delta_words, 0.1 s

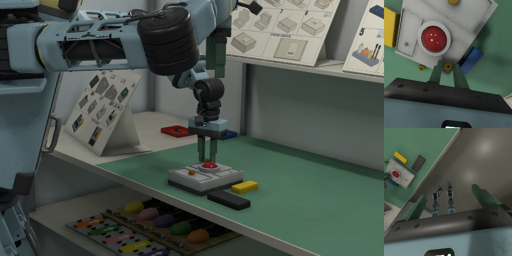R 54 189 1355, 0 100 0, 13 0 -99, 110. L 57 522 1790, 0 100 1, -85 0 53, 27. Base. Camera 1362, 0 23 97, 100 -2 0

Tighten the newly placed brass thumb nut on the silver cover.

R down 1 L ccw 27 close 15 B500500500
